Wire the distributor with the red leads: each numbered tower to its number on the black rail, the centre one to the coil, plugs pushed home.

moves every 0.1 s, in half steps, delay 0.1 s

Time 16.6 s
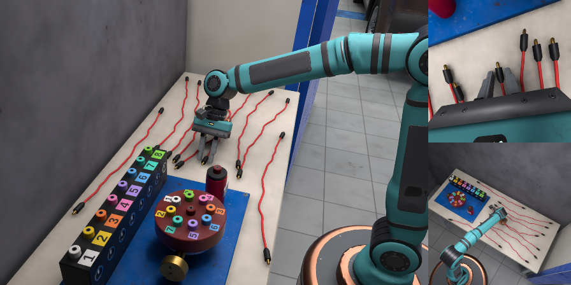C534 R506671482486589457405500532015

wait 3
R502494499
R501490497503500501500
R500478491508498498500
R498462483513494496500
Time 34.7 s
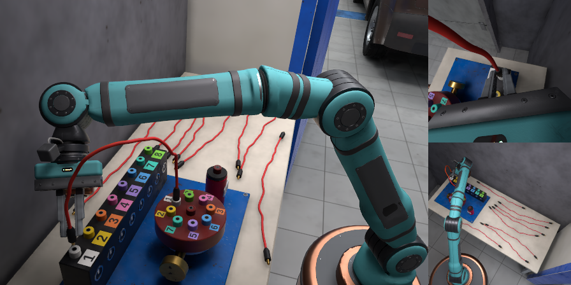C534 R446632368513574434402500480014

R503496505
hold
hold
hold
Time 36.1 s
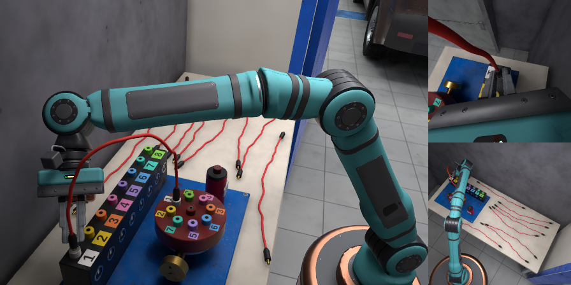C534 R446637368513573433402499480014

R504530498506500499500
R503526496506500499500
R503528496
hold
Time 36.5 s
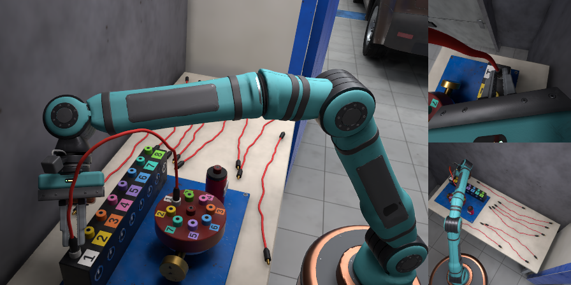C534 R446638368512574434402499481014

hold
hold
R503512501504500498500
R504498503499500498500
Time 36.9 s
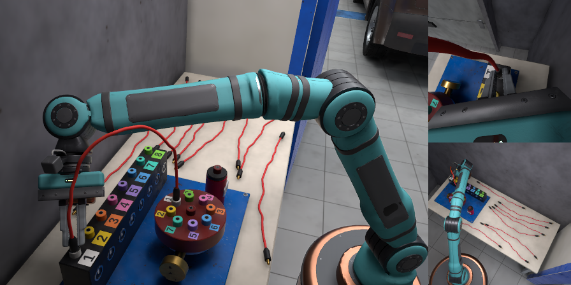C534 R446638368512574434402499481014

R502496504
R504494503
hold
hold
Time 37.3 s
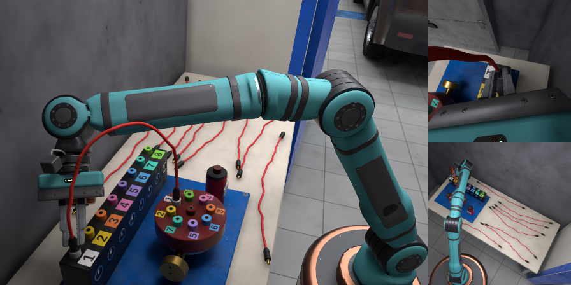C534 R446638368513574434402500481014

hold
hold
hold
hold
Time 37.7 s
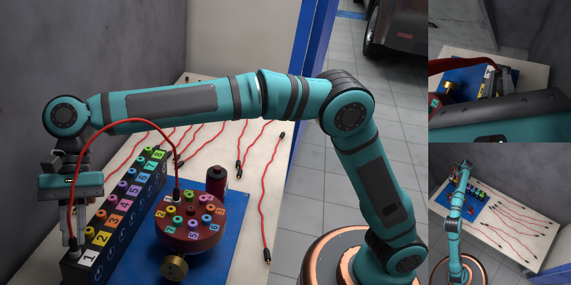C534 R446638368513574434402500481014

hold
R504494503498498501510
R504494503498498501507
R501496502
hold
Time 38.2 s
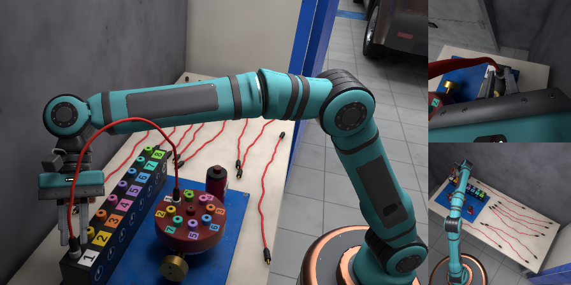C534 R447638368513574434402499480021

R501498502
R503494505
R502490514500502500500
R500482529502504499500
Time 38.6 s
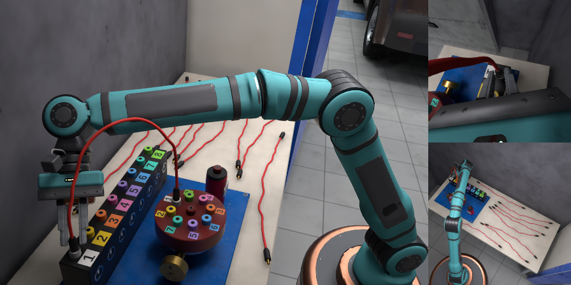C534 R446638368513573433402500480021

R503474552502506499500
R508466576504508500500
R517466600504512500500
R529470617507516501500
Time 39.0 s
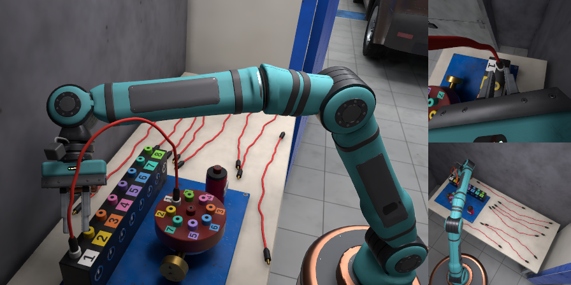C534 R446635375512574434401500483021

R539476628507520501500
R549484630510522502500
R555490629510524502500
R560494629512526501500
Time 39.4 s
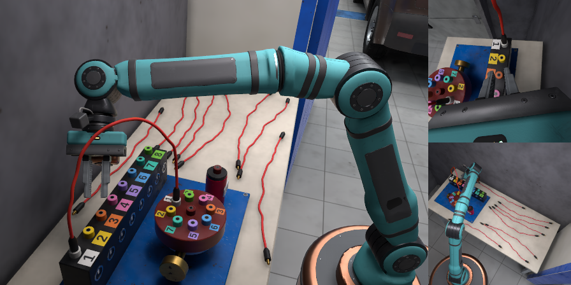C534 R452631395504577436400500493021

R563496627511528499503
R565498626513528498500
R567500625513528498500
R566500624513528498500
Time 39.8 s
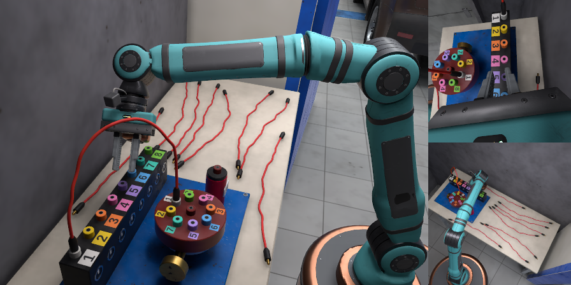C534 R462630417495580441400500509024

R566504624513530498500
R566506624510530497500
R564512625510530497503
R563518623510528497500
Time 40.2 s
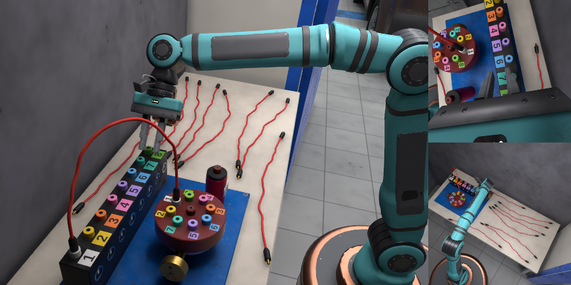C534 R472631437486584447403500526024

R559526623512526497500
R558536621509524496500
R552550617509524496500
R548564610507522497500
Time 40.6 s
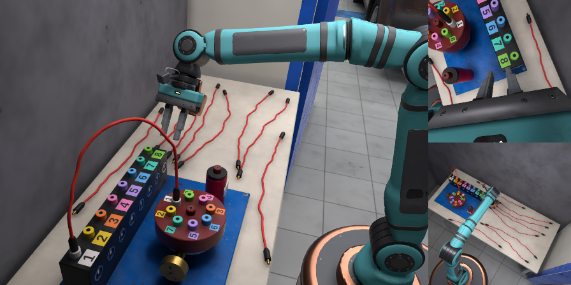C534 R482635458479587454409500541027

R540576596507518497500
R531586578505514497500
R523586558504510498500
R515578537
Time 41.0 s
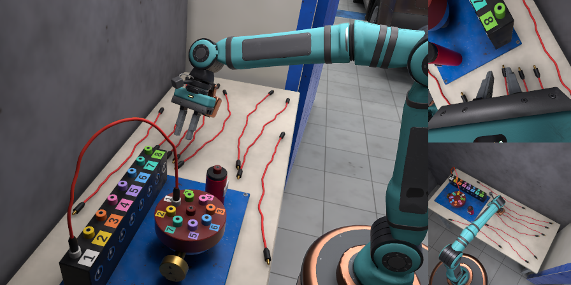C534 R489647475476588460414500551027

R510560520502504499500
R504540509
R504524503
R503510501
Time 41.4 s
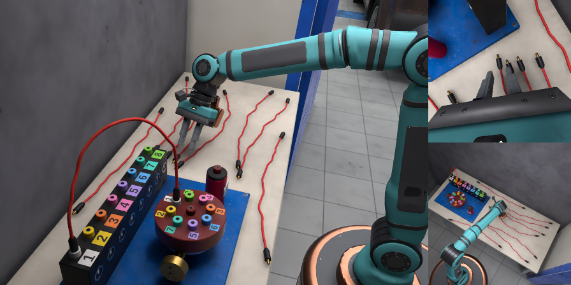C534 R491659480475589461416500553027

hold
hold
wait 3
R500498496
hold
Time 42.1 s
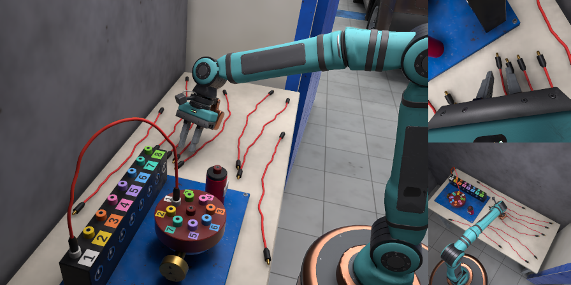C534 R491661481475589461416500554027

hold
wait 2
R500498496
R497502490500500500496
R492510479
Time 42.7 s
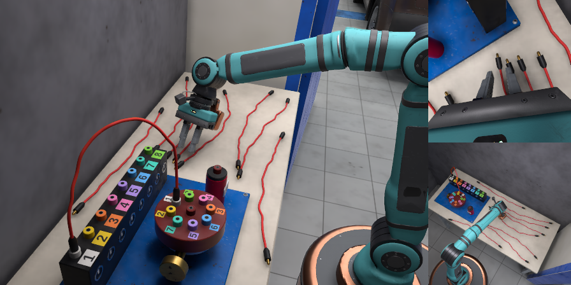C534 R491661480475589461416500554027

R488518470500502500494
R486524467
R488526470
R492526479
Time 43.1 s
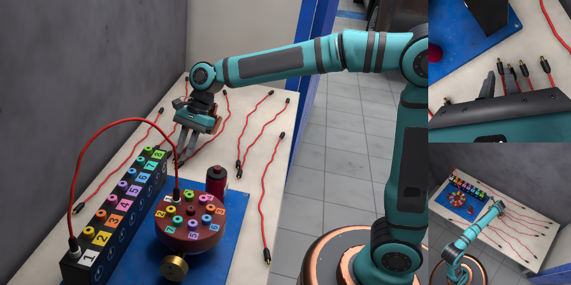C534 R489664476475589461416500554021

R498522487
R503514492
R508508494
R506508495
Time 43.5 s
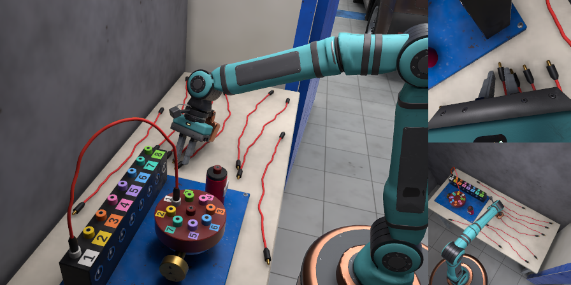C534 R488668474475589462416500554021

R505510497
R504514498
R502514499
hold
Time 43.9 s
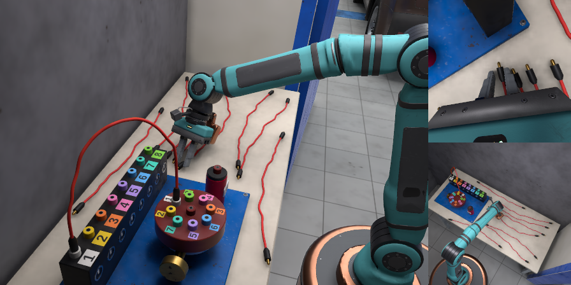C534 R489670473475589461416500554021

R500504500
hold
R502498499502502499479
hold
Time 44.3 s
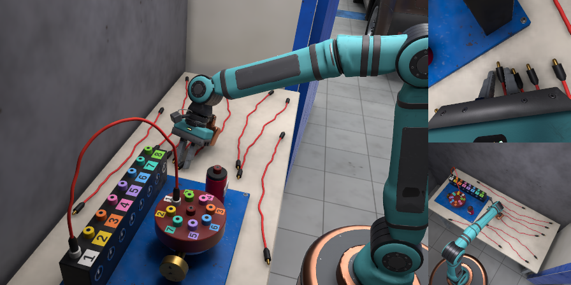C534 R489671473475589461416500554021

hold
hold
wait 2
R501496497500498500500
R501490497502496499500
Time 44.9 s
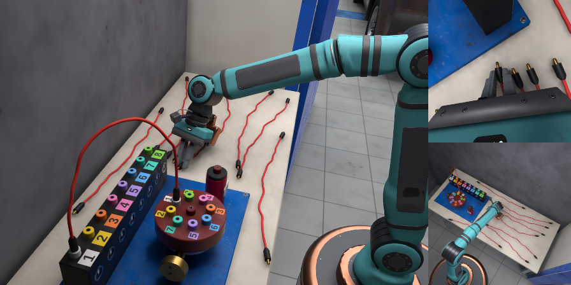C534 R489671473475589462417500555014

R500478496505492497500
R501462493511486495500
R502446486516478492500
R502436481522472490500
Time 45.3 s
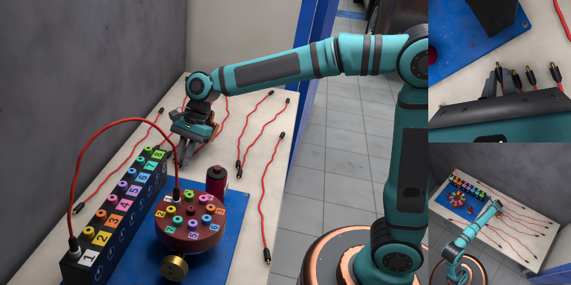C534 R489668472479591464414500550014

R505432473525468488500
R509432467530464488500
R512436461530464488500
R516440459531464490500
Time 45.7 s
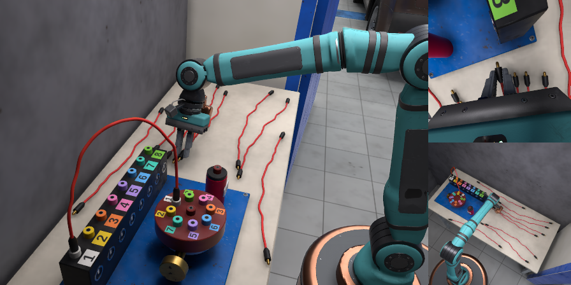C534 R489657468491597476406499533014

R519444456531464492500
R520446453532462493500
R522448449533462495500
R524452449532464498500
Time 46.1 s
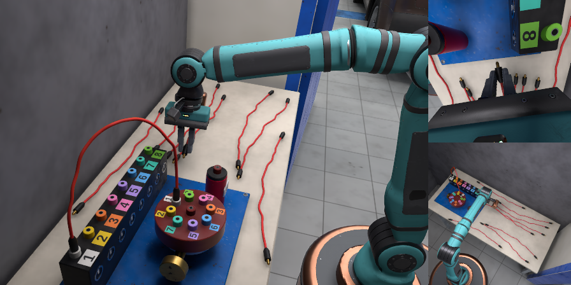C534 R492648461499600493401500512014

R526454448533464500500
R528456447532464502500
R529458444532464502500
R529460444531462505500
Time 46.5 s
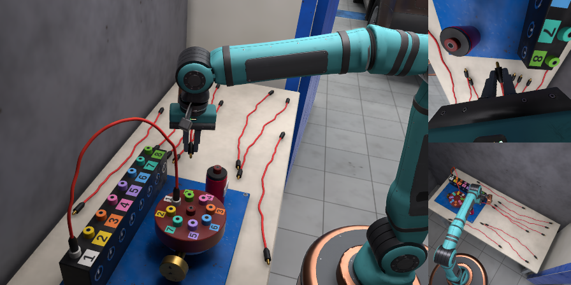C534 R496640452499599512400500491014

R528460442532462507500
R528462442531462509500
R527466441529464510500
R527468441529464510500
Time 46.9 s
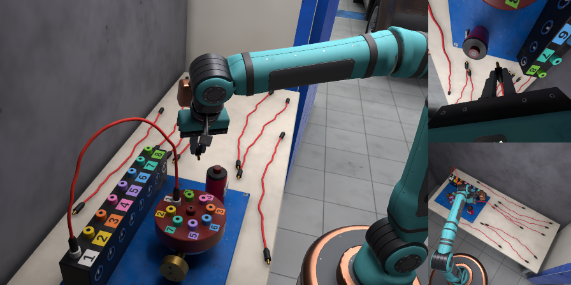C534 R501634442490595529405500469014

R526470439528464513500
R525472437529462515500
R523474438526462517500
R519476438527462518500
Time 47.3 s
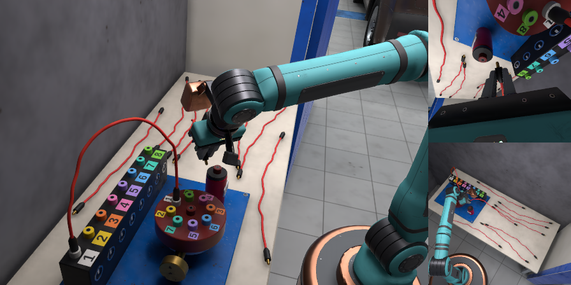C534 R505629432476588542414500450014

R517480439525462519500
R514482438523462520500
R511486439521462521500
R506488439520462524500
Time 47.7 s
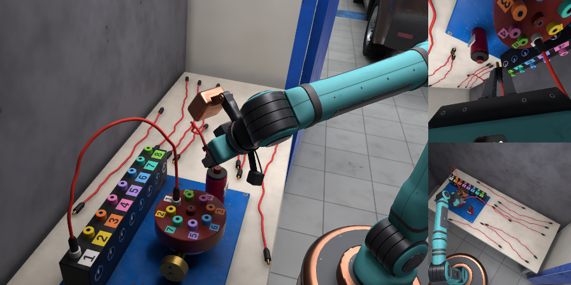C534 R507626421457578546427500432014

R500492440518460524500
R495496438518460524500
R485500441517460525500
R476506441515460526500
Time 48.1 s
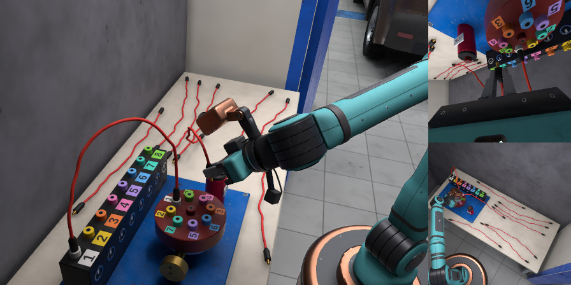C534 R507625411437565543444500417014

R460510444512460525500
R446516448509462524500
R435520456508466521500
R428522466506474517500
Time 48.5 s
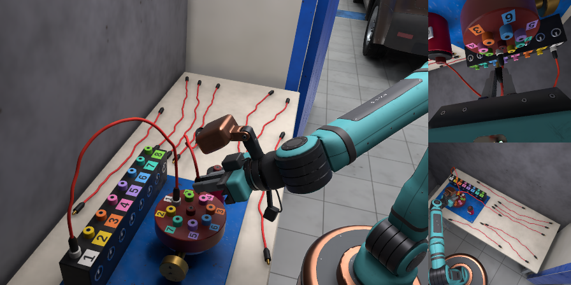C534 R500628402420552531464500407014

R436518477504482513500
R448512489502488508500
R467506496
R482500500
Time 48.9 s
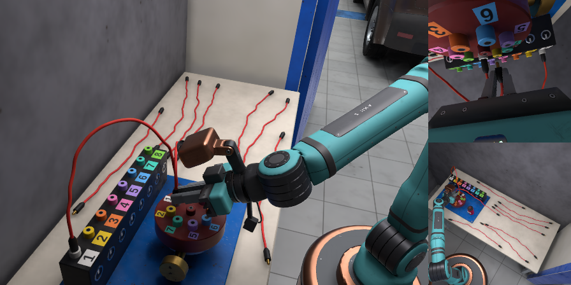C534 R489631397414546523474500403014

hold
hold
hold
hold
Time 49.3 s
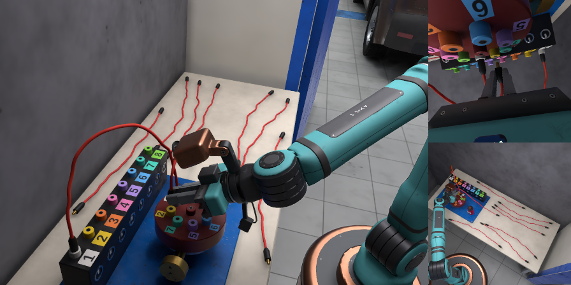C534 R487631397414545523475500403014

hold
R501498502501500502500
R503498505
hold
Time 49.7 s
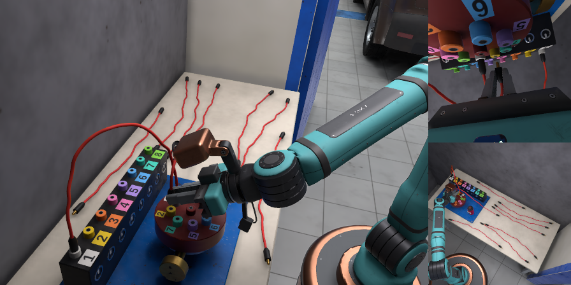C534 R487631397414545523475500403014

hold
hold
hold
hold
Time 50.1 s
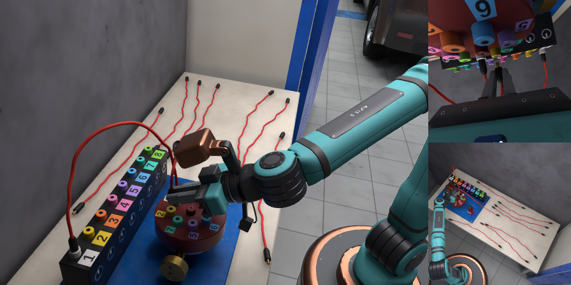C534 R487631398414545523475500403014

hold
R503502501
R503506501
R501514502
R501520502
R501524502499500498500
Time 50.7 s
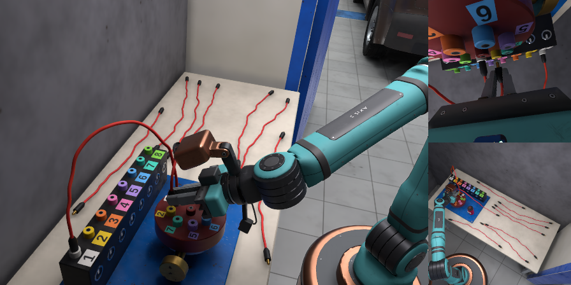C534 R487633398414545523475500403014

R501526502
R499524503497500495500
R497530504498500492500
R497528504
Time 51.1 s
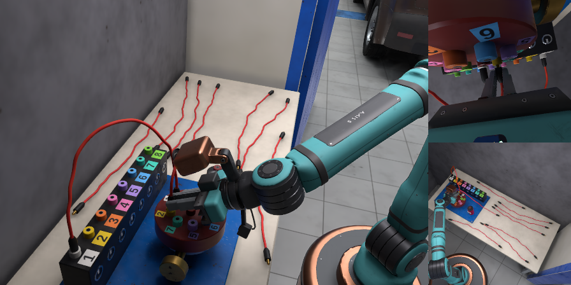C534 R487636398414545522475500403014

R497528504500500491500
R497522504
hold
hold
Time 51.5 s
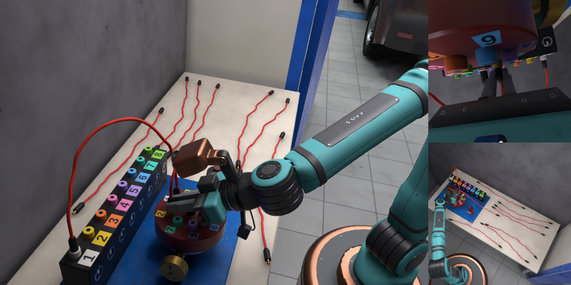C534 R487637398414546522475500403014

hold
hold
R499510503501500497500
R503498501501500502500
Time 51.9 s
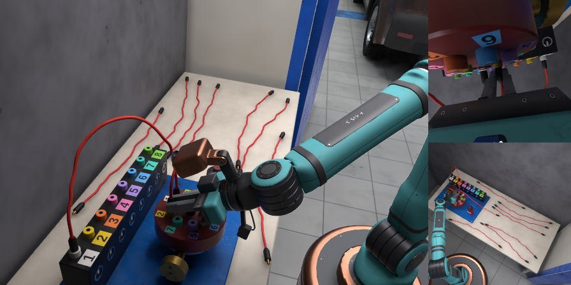C534 R487637398414546522475500403014

R503496501
R503496501501502502500
hold
hold
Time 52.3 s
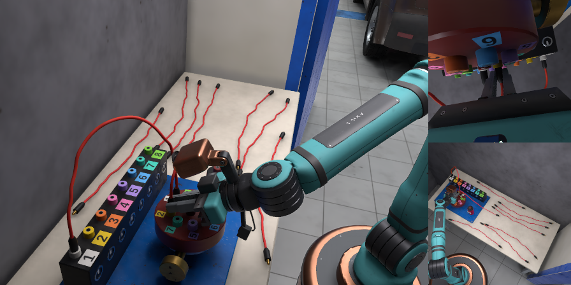C534 R487637398414545522475500403014

hold
R503496501500500500510
R503496501500500500507
hold
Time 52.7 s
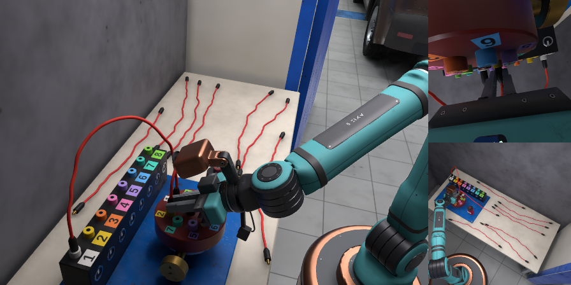C534 R487637398414545523474500403015

hold
hold
R505496502
R509494500
R521490497
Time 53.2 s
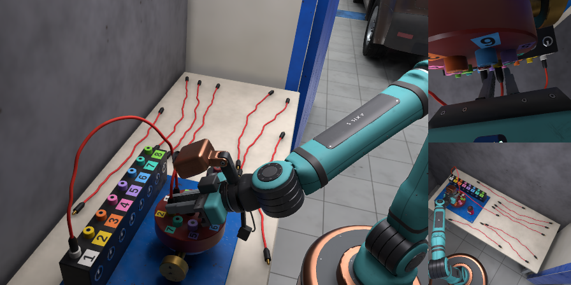C534 R488637398414545523474500403021

R533484495
R549478501499506498500
R562472513497512495500
R566470540496522491500
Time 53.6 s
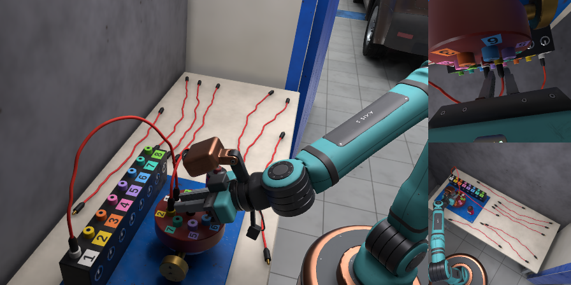C534 R493635397414545524473500404021

R563470567494532487500
R557476595494538483500
R547482613491542482500
R538488626491542482500
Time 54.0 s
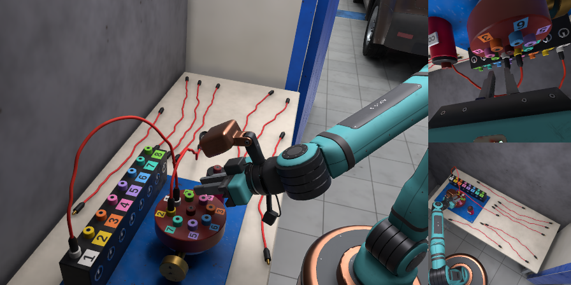C534 R503631408423552537457500410021

R532494631490544485503
R525500636490544485500
R521506636489544486500
R517510638489544486500
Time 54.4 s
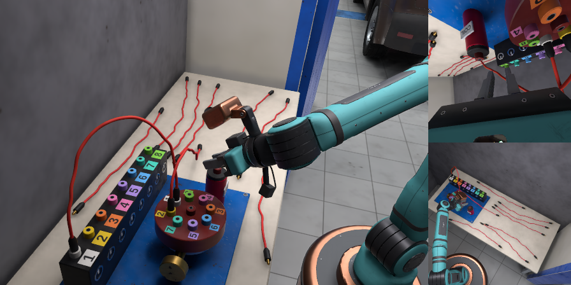C534 R508630430439561550436500423024

R513514638488544488500
R508518636489546490500
R503522636489546490503
R500526633487546491500
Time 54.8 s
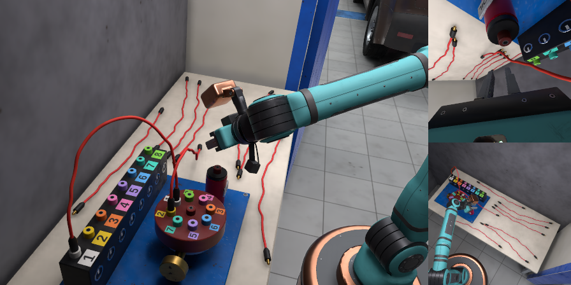C534 R510633452458569558419499442024

R495530633487548491500
R489536630486548494500
R485542625487550495500
R479550619488548497500
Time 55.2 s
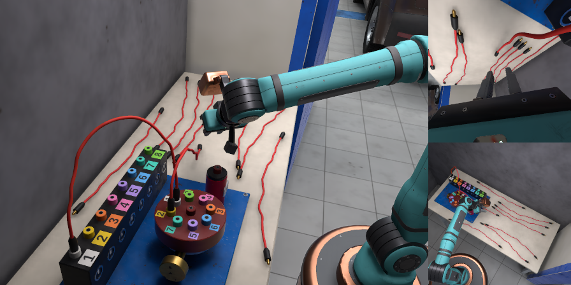C534 R509638474477576561406500465027

R475558610489546496500
R473568597490542498500
R475572581493536499500
R482568560496526500500
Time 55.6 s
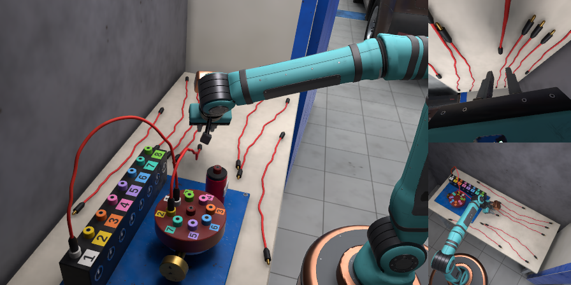C534 R504649491494581559400500491027

R489558541497516499500
R493540523
R497524512500504500500
hold
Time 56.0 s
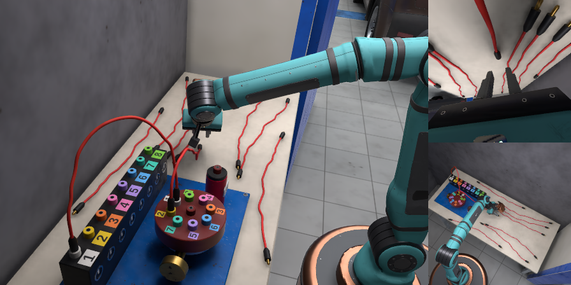C534 R502658498500582557400500500027

hold
hold
R502498499
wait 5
R501498497
hold
hold
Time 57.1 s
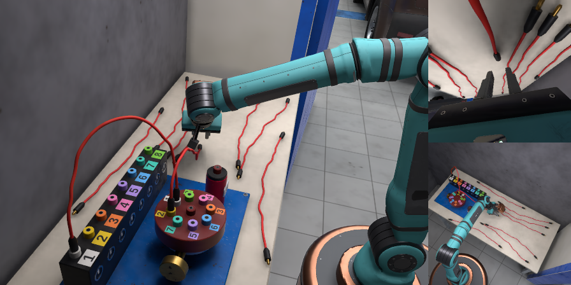C534 R502659498501582558400500501027

hold
hold
R503500501
R503506501
R502518499
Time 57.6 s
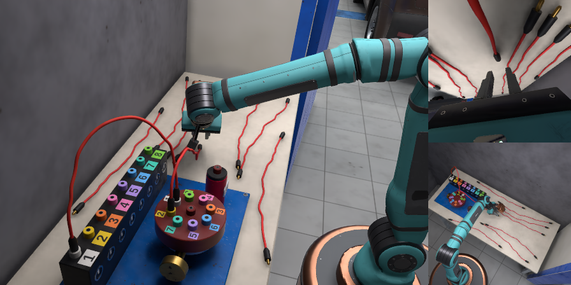C534 R502660498501582558400500501027

R502532499498502501497
R502540499
R502542499
R502534499
